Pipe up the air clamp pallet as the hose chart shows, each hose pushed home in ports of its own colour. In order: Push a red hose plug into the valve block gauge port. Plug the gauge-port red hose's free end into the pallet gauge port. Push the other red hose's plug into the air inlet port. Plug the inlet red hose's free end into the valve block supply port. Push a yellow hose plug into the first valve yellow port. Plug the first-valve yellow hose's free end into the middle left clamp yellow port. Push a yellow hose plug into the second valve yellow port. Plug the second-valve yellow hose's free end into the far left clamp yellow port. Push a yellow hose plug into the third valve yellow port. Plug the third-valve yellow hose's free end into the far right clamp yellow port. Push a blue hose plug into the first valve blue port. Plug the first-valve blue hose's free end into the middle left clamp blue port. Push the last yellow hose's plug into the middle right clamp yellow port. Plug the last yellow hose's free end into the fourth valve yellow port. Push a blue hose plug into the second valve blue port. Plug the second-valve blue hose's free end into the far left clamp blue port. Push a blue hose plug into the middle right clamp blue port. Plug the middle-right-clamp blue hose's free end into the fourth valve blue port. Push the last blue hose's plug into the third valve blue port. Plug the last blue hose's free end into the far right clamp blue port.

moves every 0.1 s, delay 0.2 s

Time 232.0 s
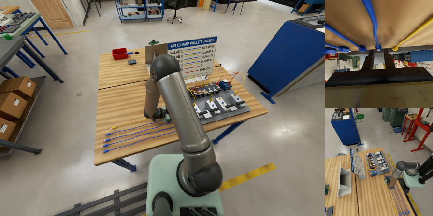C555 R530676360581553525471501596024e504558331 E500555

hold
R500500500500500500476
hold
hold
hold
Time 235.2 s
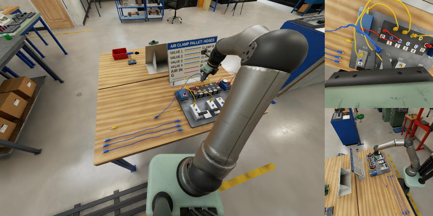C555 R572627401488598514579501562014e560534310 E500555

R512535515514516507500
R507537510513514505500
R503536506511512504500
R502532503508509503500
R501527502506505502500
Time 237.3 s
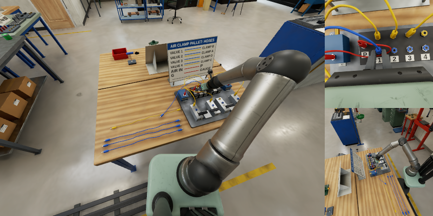C555 R579660411484585550596500530014e581547317 E500555

R500509500
R500510500
R500512500
R500514500
R500501501500500500500
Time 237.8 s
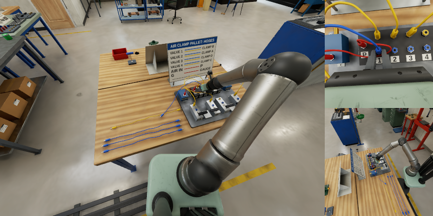C555 R580661411484584552596500530014e583548317 E500555

R500498501499500500500
hold
hold
hold
hold
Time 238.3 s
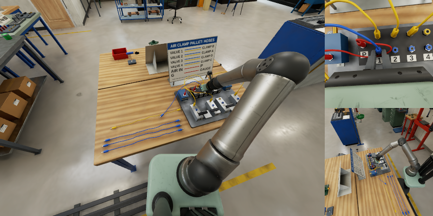C555 R579662410484585550596500530014e582549317 E500555

R500500500500500500500
hold
hold
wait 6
R500500500500500500510
hold
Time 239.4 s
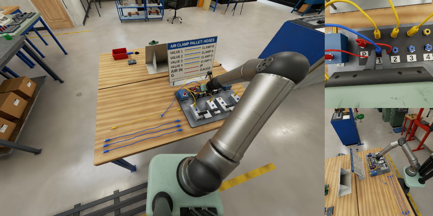C555 R579662411484585550595500530014e582549317 E500555

hold
hold
R500497499
R501490496
R502484493
R502479491499501500500
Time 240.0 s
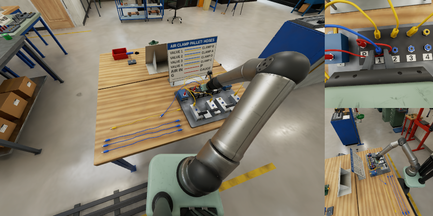C555 R579661410484585550595500530024e582548317 E500555

R502474491496503499500
R500469490493504498500
R496465490490506498500
R492464489487508498500
R486464487484510497500
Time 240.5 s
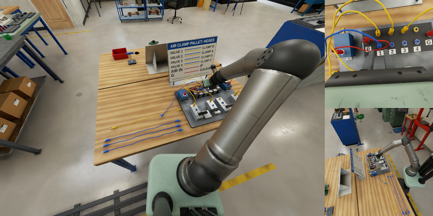C555 R580647405488589545597500525024e572539311 E500555

R480467484482512497500
R473472482481512497500
R467479480480512498500
R463487479480512500500
R461495477480512501500
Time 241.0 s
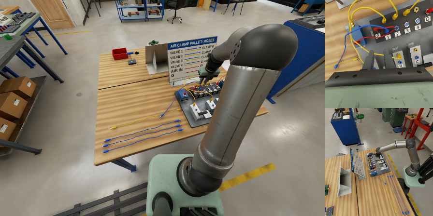C555 R569630397499599516600501505024e551532308 E500555

R460504477480512501500
R460512478481512502500
R461519478481511503500
R462523478481511504500
R462526480481512506500
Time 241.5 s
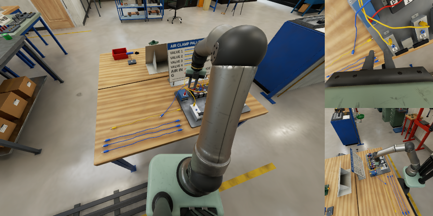C555 R548630384496598481598500481024e543533313 E500555

R462527480482512506500
R462526480482512507500
R462525480483512508500
R463525481483512509500
R462525481483512509500
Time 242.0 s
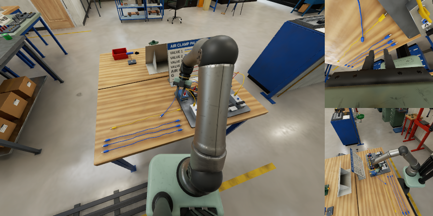C555 R527644373478585451592500460024e539543325 E500555

R463525483485511509500
R465525484486511510500
R469523486488510509500
R476522490491508507500
R483519493494505505500
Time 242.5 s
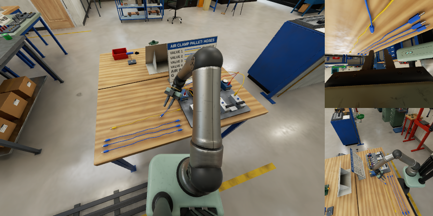C555 R507658363454562436581500441024e539555337 E500555

R491515496497503504500
R496510498499502502500
R499505499
hold
R500500500
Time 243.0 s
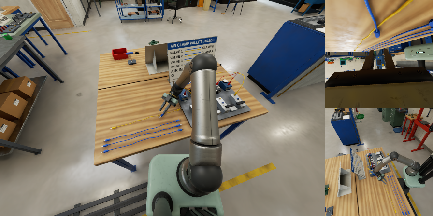C555 R500667360445553435576500435024e540563343 E500555

hold
R500503500501500499500
R500508500503500497500
R500513500504501496500
R500516500504501496500
R501517500503500497500
R500514500
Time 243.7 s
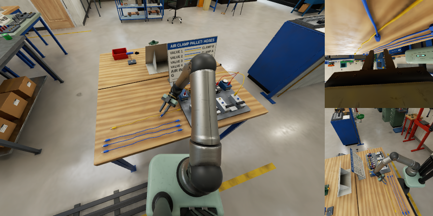C555 R500670360446557438576500435024e539563343 E500555

R500510501
R500507501
R500504500
hold
hold
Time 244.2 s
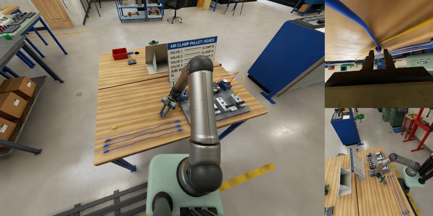C555 R500677360448560439576500435024e538567345 E500555

R500500500500500500476
hold
hold
hold
hold
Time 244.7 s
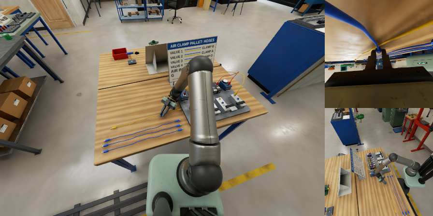C555 R500677360448560439576500435013e538567345 E500555

hold
R502493500501500500500
R505485500502499499500
R511476501504497496500
R517470501506494494500
R525464501509492493500
R531459503512490491500
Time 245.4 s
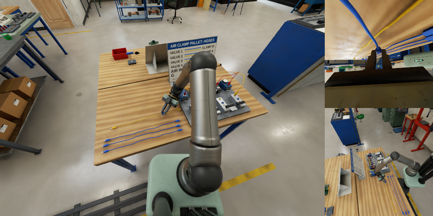C555 R504669360452565441578500437014e538561342 E500555

R536457504515488490500
R538456504517487490500
R540456504517487490500
R542456505517487491500
R543458506518487492500
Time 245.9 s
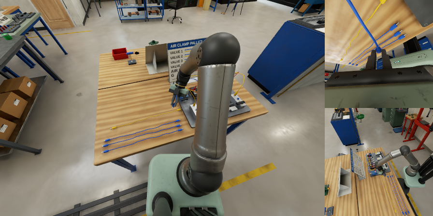C555 R522646362476586454589501455013e537540322 E500555

R545461506519487493500
R549468507519487494500
R552476508519488494500
R555484508519488495500
R557490507520487497500
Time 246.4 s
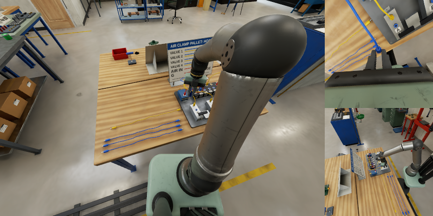C555 R548626366496599484598501478013e541526298 E500555

R558498508520487498500
R556505508520488499500
R552514508520488500500
R548521507520488501500
R538528506519488501500
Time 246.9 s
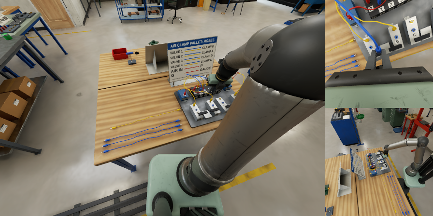C555 R578624370499598521600501502013e546522285 E500555

R528533506518489502500
R520537505516491502500
R514541504514492503500
R507539503512493503500
R503534502509494503500
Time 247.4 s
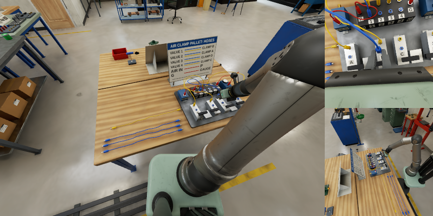C555 R596641373489586550597500523013e561526291 E500555

R500526501505496502500
R499517501
R499509500501500500500
R499504500
hold
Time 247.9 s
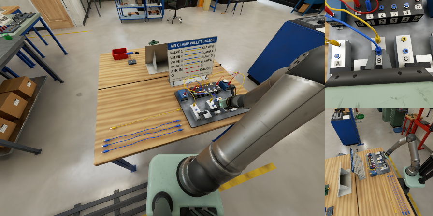C555 R597656373482579558595500530013e578534297 E500555

hold
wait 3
R500501500
R500504499
R499505499
R500506500
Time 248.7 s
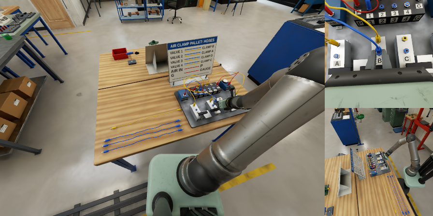C555 R597657373482579559595500530013e579535297 E500555

R500506500
R500505500
R500505500
R500506500
R500507500
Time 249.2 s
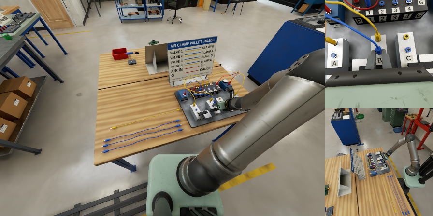C555 R597659373482579559595500530013e581536298 E500555

R500508500
R500508500
R500510500
R500511500
R500512500498500500500
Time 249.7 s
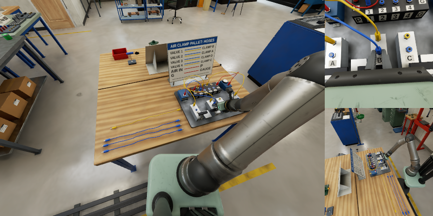C555 R597661374482578560595500530013e583538299 E500555

R500511500
R500513500
R500500501499500500500
R500499500498500500500
hold
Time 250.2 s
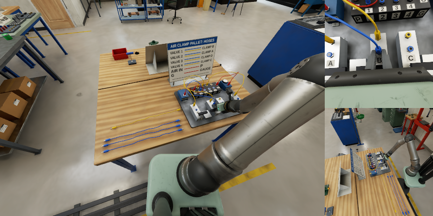C555 R597663374481577561595500530014e585539300 E500555

hold
hold
hold
R500499500499500500511
hold
hold
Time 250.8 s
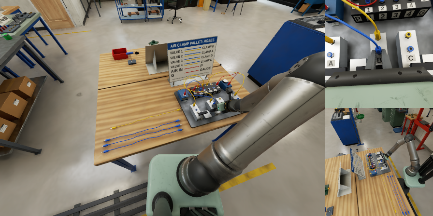C555 R597663373481578559595500530013e584539300 E500555

hold
R500499499
R501495496
R502489493
R502482490499499499500
R502477489497497499500
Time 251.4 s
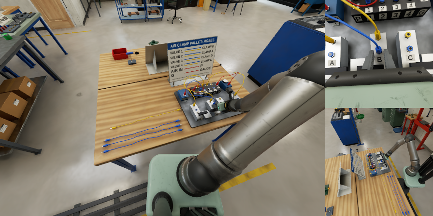C555 R597662373481579559595501530024e583538299 E500555

R500472490495494498500
R499469492492492497500
R495467494489489495500
R490467496487486494500
R485469497485484493500
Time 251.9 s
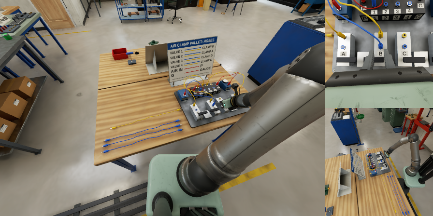C555 R598648367479583551593500538024e572530293 E500555

R481472498485483491500
R475476500486483490500
R471480501487484489500
R469485502487484488500
R467490503488484488500
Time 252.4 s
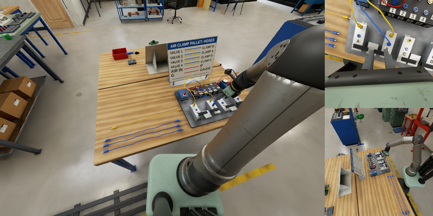C555 R589632366483596522578500563024e557525291 E500555

R465495503489483488500
R464498503490483487500
R464499504491484486500
R464500505492484486500
R466502505493484485500
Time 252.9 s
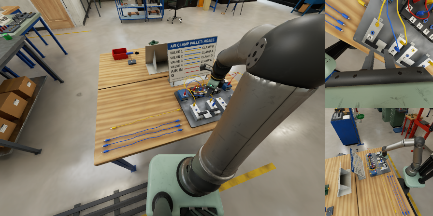C555 R570627367504600498554500584024e548524292 E500555

R467505505494484485500
R468509505495483484500
R470514505496483484500
R473519505496484484500
R477524505497484484500
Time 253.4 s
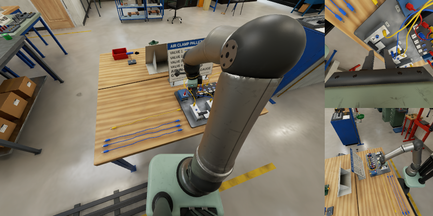C555 R552629370534594491525499597024e539526298 E500555

R481528505499484483500
R485530505501484483500
R490533505501483484500
R493535505502484484500
R494535504503485485500
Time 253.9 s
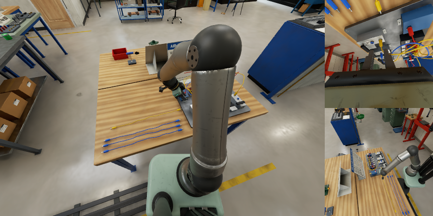C555 R540642372563578503495500600024e527533311 E500555

R494534504503486486500
R496530503503488489500
R497526502503491492500
R498520501502495495500
R498515501501497498500
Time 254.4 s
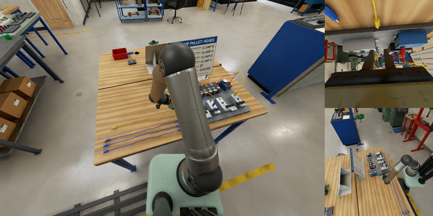C555 R537661375577558526468501595024e511547323 E500555

R500507501
hold
R500500500
hold
R500502499500501500500
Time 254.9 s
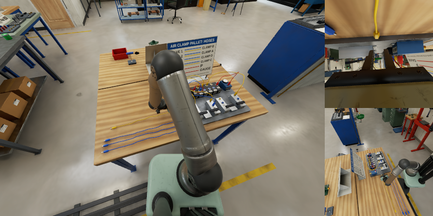C555 R536667375578553532463500593024e506552326 E500555

R500507499500502500500
R499512499500504500500
R499516498500504500500
R499518498500503500500
R500516499500502500500
R500513500
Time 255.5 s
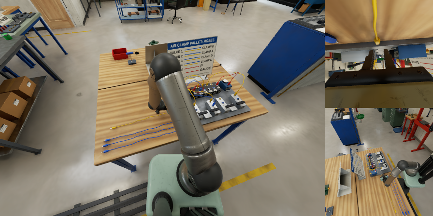C555 R536672375580553528467500594024e504556329 E500555

R500509500
R500505500
R500502500
R500502500500500500500
R500502500500500500476
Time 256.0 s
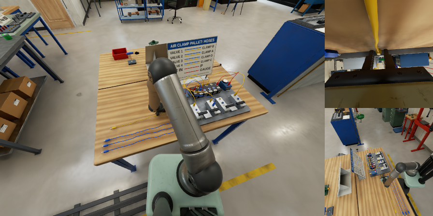C555 R536678374581553526469500595024e502562333 E500555

hold
hold
hold
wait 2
R501495500500501501500
R501486500499502502500
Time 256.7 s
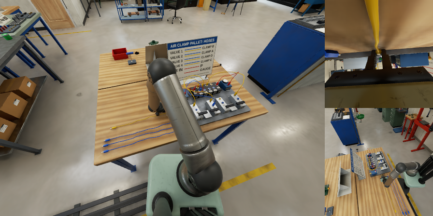C555 R535678374581552527469500595014e502562333 E500555

R502475500499504505500
R504468499498507507500
R505461498497511510500
R505456498498513512500
R506453498498515514500
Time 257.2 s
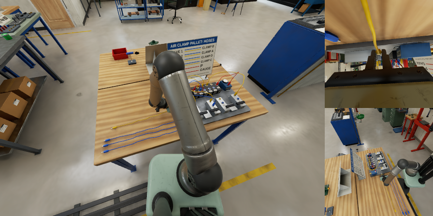C555 R536668374578558521475500597014e508552328 E500555

R507451498498516516500
R509452499499517517500
R512454500501517516500
R517459502502517516500
R524463503502517516500
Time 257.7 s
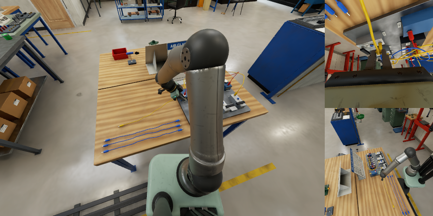C555 R540643373562579498503500600014e527534313 E500555

R532470505504517516500
R537478506505517516500
R542486507506517515500
R545492509507517515500
R547497510508516515500
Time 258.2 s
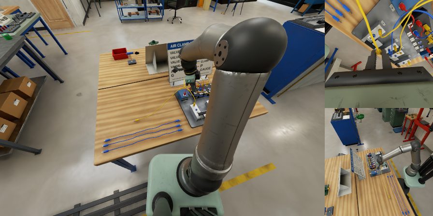C555 R554624375532594488535500594014e540527302 E500555

R549500510509516514500
R549501510510517513500
R549501510511517512500
R548505510511516511500
R546510511512516511500
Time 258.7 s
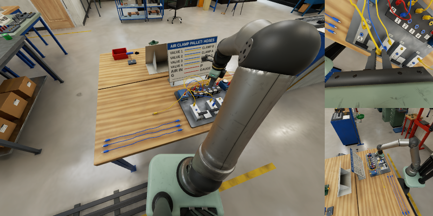C555 R580622380502600498563500578014e553529302 E500555

R543516512513517510500
R539523510514517510500
R532531509514516509500
R525538508514516507500
R516541507513515506500
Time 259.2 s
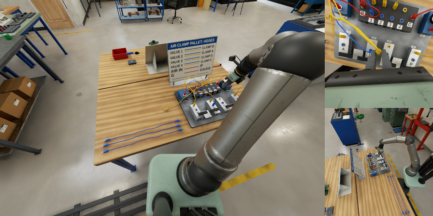C555 R605629386485596523584500554014e569534305 E500555

R509539505512512504500
R505535502509509502500
R501529501505506502500
R499521501
R499514500501500500500
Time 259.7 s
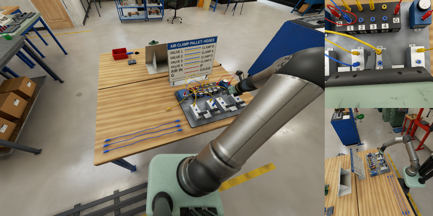C555 R614650390485586548595500531014e583541305 E500555

R499507500
hold
hold
hold
hold
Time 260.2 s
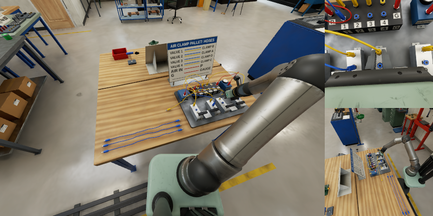C555 R614656390485585550596500530014e587544306 E500555

R499502500
R499505501
R499506501
R500506500
R500506499
R500505500
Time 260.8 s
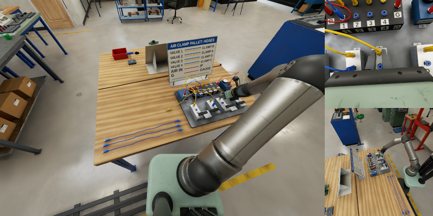C555 R614658390485585550596500530014e588545306 E500555

R500506500
R500507500
R500508500
R499508500
R499510500
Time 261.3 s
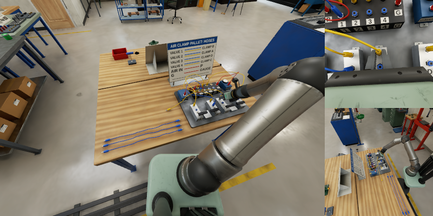C555 R614661390485585550596500530014e590546307 E500555

R500512500
R500513500
R500513500
R499514500
R501501501500500500500
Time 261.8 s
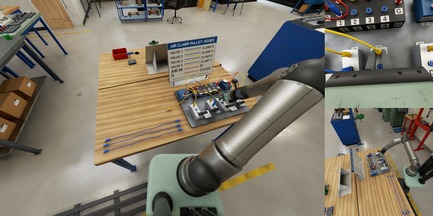C555 R614662391484584551596500530014e592547307 E500555

R500501500499500500500
hold
hold
hold
hold
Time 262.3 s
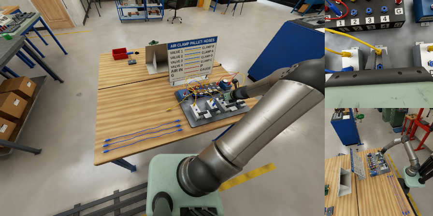C555 R614662390484584551595500530014e591547306 E500555

R500501500499500500511
hold
R499501500499500500500
hold
R500499500
R501495498
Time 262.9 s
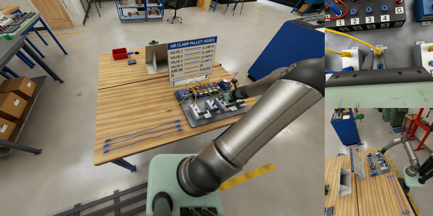C555 R614663390484585550596500530025e591547307 E500555

R502490495
R502483492499501500500
R502477491498502499500
R499469492496504499500
R497464492494507499500
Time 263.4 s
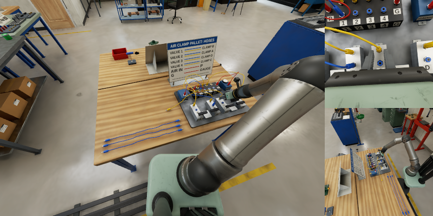C555 R614657388485586549596500528025e588544305 E500555

R491461493490510498500
R484461494487513498500
R474464495486515498500
R466470495485516499500
R458478495484517500500
